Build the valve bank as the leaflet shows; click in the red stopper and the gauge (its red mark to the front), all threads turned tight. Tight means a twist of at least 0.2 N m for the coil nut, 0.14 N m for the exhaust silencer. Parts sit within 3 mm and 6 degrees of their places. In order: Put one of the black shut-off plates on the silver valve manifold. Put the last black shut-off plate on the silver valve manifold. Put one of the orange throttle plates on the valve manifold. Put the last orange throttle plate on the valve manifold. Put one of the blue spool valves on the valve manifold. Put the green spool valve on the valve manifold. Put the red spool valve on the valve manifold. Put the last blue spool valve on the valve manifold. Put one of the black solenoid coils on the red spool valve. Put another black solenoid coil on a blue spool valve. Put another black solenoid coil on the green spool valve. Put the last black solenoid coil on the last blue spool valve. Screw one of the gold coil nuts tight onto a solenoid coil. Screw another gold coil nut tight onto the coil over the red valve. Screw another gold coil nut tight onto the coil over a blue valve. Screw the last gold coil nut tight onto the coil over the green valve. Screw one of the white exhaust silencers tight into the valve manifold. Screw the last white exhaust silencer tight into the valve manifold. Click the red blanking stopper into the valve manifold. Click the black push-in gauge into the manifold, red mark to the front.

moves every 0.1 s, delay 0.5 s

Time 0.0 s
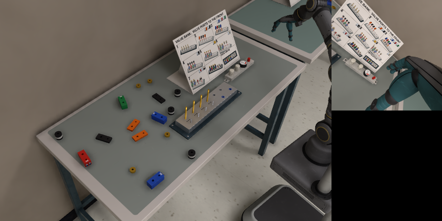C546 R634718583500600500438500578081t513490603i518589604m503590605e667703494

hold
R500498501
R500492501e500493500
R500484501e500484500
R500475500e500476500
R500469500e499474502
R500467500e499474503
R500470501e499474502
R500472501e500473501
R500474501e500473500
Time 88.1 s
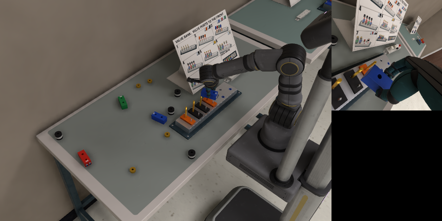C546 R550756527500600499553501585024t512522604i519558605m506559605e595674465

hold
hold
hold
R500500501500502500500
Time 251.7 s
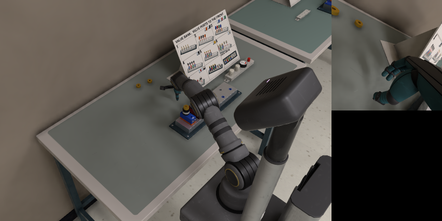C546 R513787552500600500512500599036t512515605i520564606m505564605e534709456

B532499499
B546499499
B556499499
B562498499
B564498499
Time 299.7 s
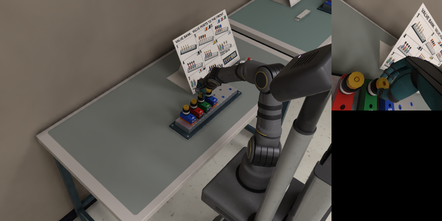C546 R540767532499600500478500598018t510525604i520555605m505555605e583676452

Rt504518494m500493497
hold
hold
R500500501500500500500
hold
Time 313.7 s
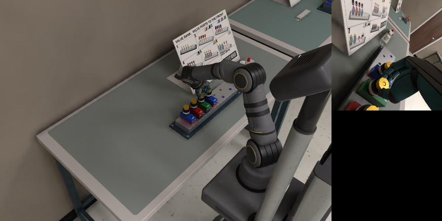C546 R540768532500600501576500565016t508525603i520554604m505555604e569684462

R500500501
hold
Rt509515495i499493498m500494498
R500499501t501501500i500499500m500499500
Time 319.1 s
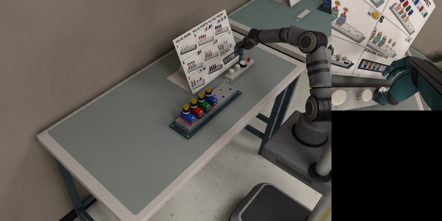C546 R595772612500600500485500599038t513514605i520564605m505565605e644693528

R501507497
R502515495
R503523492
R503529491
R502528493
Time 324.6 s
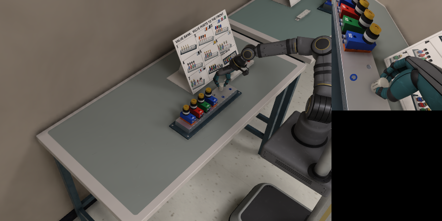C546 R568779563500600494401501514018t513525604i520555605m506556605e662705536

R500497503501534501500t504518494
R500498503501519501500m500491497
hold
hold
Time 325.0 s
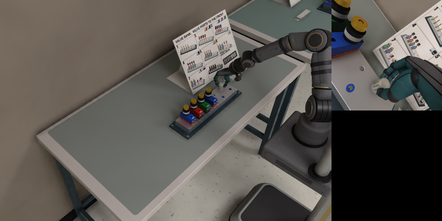C546 R568779563501600499421501562018t511525604i520554605m505556605e641683517

hold
hold
R500500501500500500500
hold
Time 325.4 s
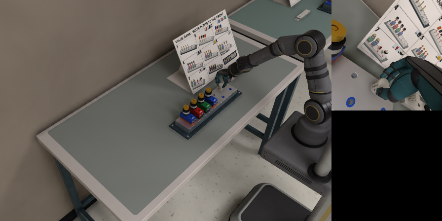C546 R568779563499600500443500582018t512524604i521555605m505556605e632680507

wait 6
Rt502513496i499495499m500494498
R500499502500499500500t501504499i500499499m500498499
Rt500499500i500501500m500501500
R499499502t500499500i500501500m500501500
R491501504t500499500i500502500m500502500
R484502508500501500500t500499500i500503500m500503500
R479503511t500495499i500506500m500506500
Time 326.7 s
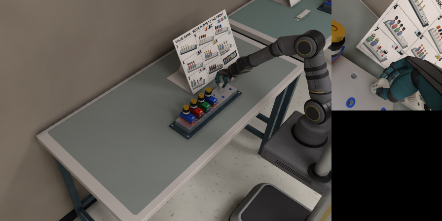C546 R568779563499600500443500582019t512524604i521555605m506556605e632680507

R481502514500501500500t502498499
R487502517t503503499m500503500
R495501520t502508499i499502500
R504501519t499510499
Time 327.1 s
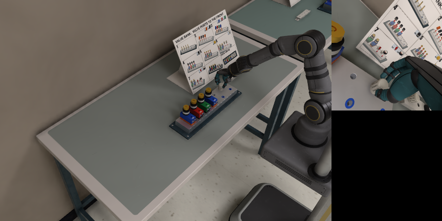C546 R567779564500600500442500582026t511519605i521557605m506558605e631681509

R511501516t496511499
R518501510t493508500
R520501502t491503500
R518501493t491497501
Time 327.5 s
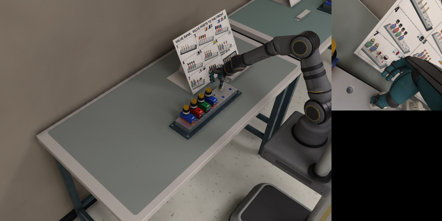C546 R561779567500600500443500582042t516508604i521562605m506563605e629685513

R513501486t493493501
R505501482t496491502
R497501482t499490502
R489500486t502490502
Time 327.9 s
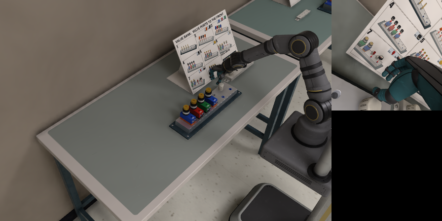C546 R564779572499600500444500583027t517524603i520563605m506563605e631685514

R484500491t506492501
R481500499t509496501
R482501506t511501500
R487500514t511506500
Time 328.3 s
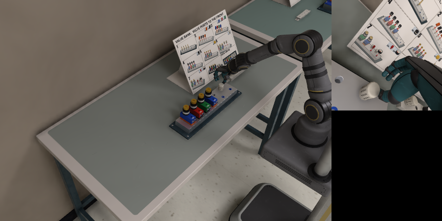C546 R568780568500600500443500582029t506521603i520563605m506563605e631682510

R494500518t508511500
R503500519t503513500
R511500516t499513499
R517500509t496510499
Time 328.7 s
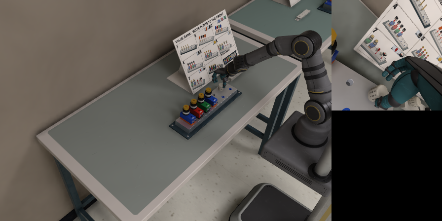C546 R564780566500600500443500582045t507505605i520563605m506563605e629683511

R520501502
R518501493t492499500
R514502486t491494501
R506502482t490489502
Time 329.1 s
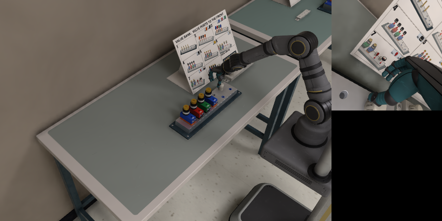C546 R561780570500600500443500582037t522513605i520563605m506563605e629685514

R499502481t493484503
R496502485t498480504
Rt503481503
Rt507487502
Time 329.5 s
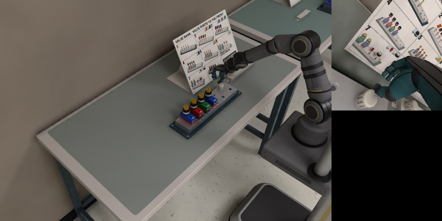C546 R566779571499600500444500583021t517529602i520563605m506563605e631683512

R499500499t508494501
Rt505503500
Rt503507499
hold
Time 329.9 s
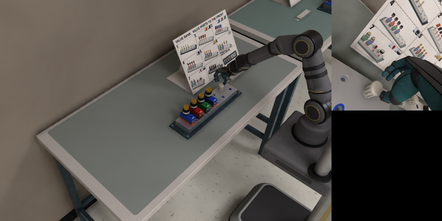C546 R567780566500600500443500582034t504516604i520563605m506563605e630682509

R499500500t500505499
R493500500t500505500
R487500500e497505506
R483500504t501506500
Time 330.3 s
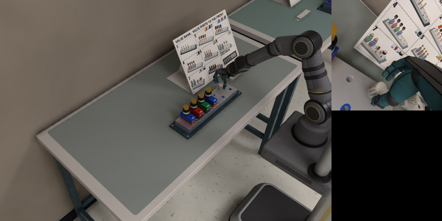C546 R567780565500600500443500582039t513512605i520563605m506563605e630682509

R483500509t502508500
R489500516t502510499
R496500520t500511499
R506500520t498510499
R513500518t496507499
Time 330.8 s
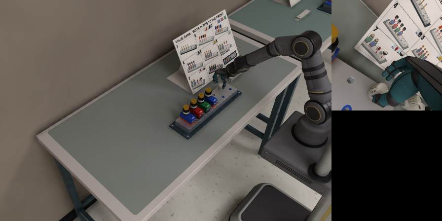C546 R565780565500600500443500582040t511510605i520563605m506563605e629683510

R520500511t495502500
R522500502t496499500
R520500491t499495500
R514500482t500494500
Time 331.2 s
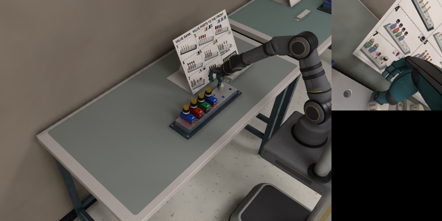C546 R561780569500600500443500582033t517518604i520563605m506563605e629685514

R502500479
R492500481
R484500487t501498501
R480500493t503499501
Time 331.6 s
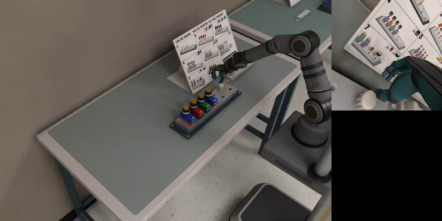C546 R567780572500600500443500582029t512521604i520563605m506563605e632684513

R479500501t505501501
R481501509t506505500
R488501517t505508500
R495500520t503510499
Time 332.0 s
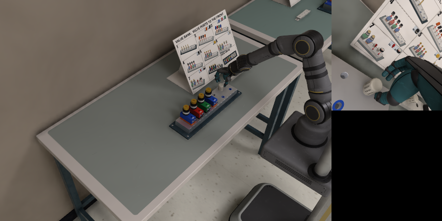C546 R568780566500600500443500582035t509515604i520563605m506563605e630682509

R505500521t500509499
R513500518t497507499
R521500512t495503500
R524500503t494499500
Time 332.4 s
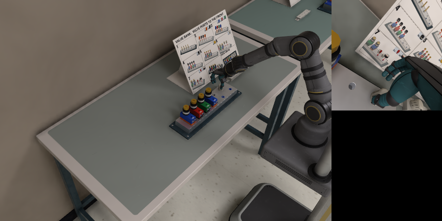C546 R562780566500600500443500582041t514509605i520563605m506563605e628684511

R522500491t495496500
R516500481t496495500
R505500475t499496500
R497500474e496492484
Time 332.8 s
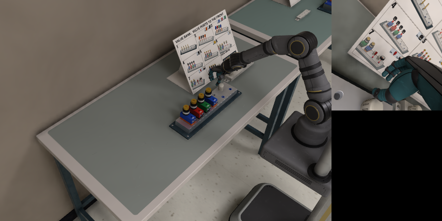C546 R563780572500600500443500582029t517521604i520563605m506563605e630685514

R494500482t501498500
hold
R499500497
hold
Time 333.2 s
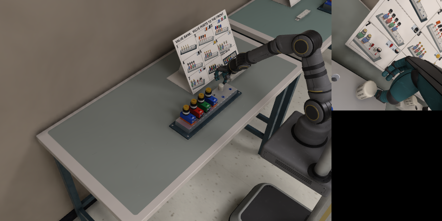C546 R569780569499600500443500582032t511518604i520563605m506563605e631682509

hold
hold
R499499500t501505500i500495500m500494500
R498498500500501500500t501511500i500489500m500489500
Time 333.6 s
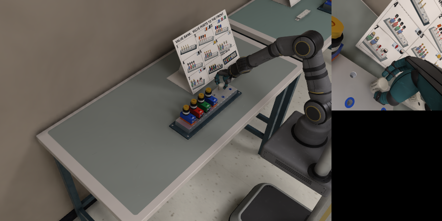C546 R568780563500600500443500582034t512516604i520563605m506563605e630681507

R498498500500502500500m500489500
Rt500502500i499500500m500499499
R500499500500502500500t501511497i499498499m499496497
R500499500500502500500t502522492i499493497m499491495
R500499500500503500500t503526489i499489496m499488494
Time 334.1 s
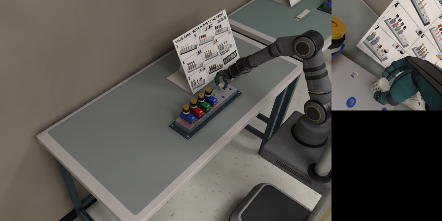C546 R568780563500600500443500582026t513520604i520558605m506558605e630681507

R500499501500504500500t503524490m500488495
R500499501500509500500t503526490i498488497m500486495
R500499501500516500500
R500499501500521500500
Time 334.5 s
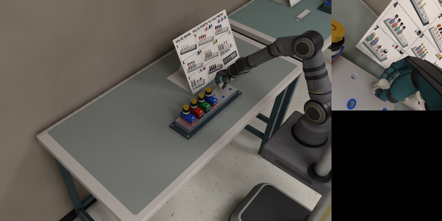C546 R568780563500600500445500584019t513524604i519555605m505556605e630681507

R500499501500524500500t503523491i499490497m499487495
R501499501500524500500t502519493i499492497m499489496
R501499501500524500500t502518494m499490496
R501499500500524500500t502519493
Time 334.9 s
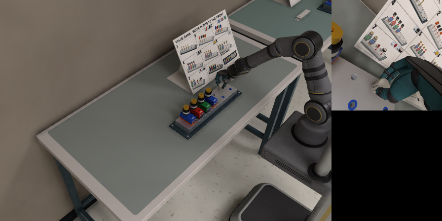C546 R568780563500600500453500588018t513524604i520554605m506555605e629681505

R501499500500524500500t502518494m500490496
R501499500500524499500i499492498
R501499500500524499500
R501499500500524500500
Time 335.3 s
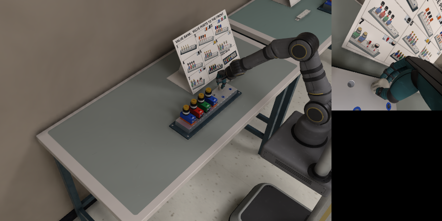C546 R568780563499600500478500598018t513524604i520554605m505555605e625682504

R501499500500524500500
R501499500500524500500t501519493i498491497
R501499500500524500500t501518494i498492497
R501499500500524500500t501519493i498491497
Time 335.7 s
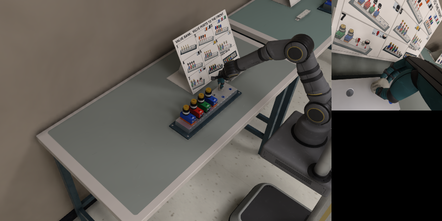C546 R568780563500600500506500600018t513524604i520554605m505555605e621684504

R501499500500524500500t501522492i499490497m500488495
R501499499500524500500t501519493i499491497m500490496
R501499499500524500500t501522492i499490497m500488495
R501499500500524500500t501520493m499489496
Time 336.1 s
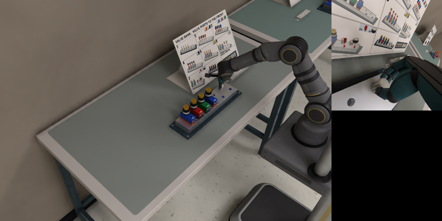C546 R568780563500600500533500594018t514524604i520555605m505555605e617687505

R501499500500524500500t501522492m499488495
R501499500500524500500t501525490i498488496m499487494
R501499500500524500500t502526489m500486494
R501499500500524500500
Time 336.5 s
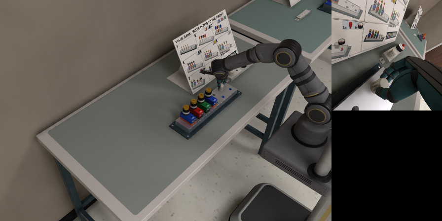C546 R568780563500600500557500582018t513524604i520555605m506555605e613691507

R501499499500524500500e492519511
R501499500500524500500t501523491i498489496m499488495
R501499500499524500500t500517494i498492497m499490496
R501499500499524500500t501520493i498491497m499489496
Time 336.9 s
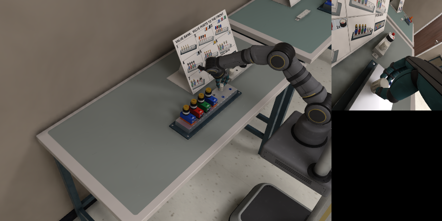C546 R568780563500600501578500563018t513524604i520554605m505555605e609697509

R501499500500524500500t501523491i497489497m499487495
R501499499500524500500t502526489i497488496m499486494
R500499499500524500500
R501499499500524501500
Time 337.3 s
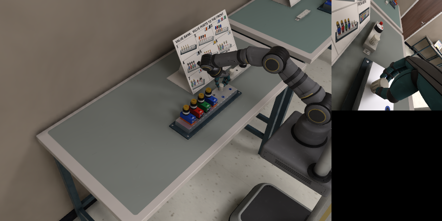C546 R568780563500600501592499539018t513524604i521554605m506556605e606703512

R501499499500524501500m498486494
R501499499500524500500
R500499499500523500500
R500499499500517500500
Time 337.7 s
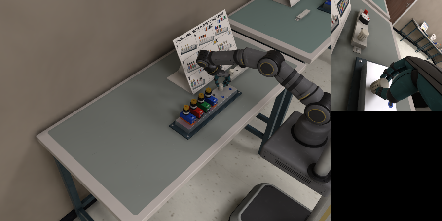C546 R568780564501600500599499513018t513524604i520554605m507556605e604710515

hold
R500499498t507526490
hold
R501499499500500500500t509526489
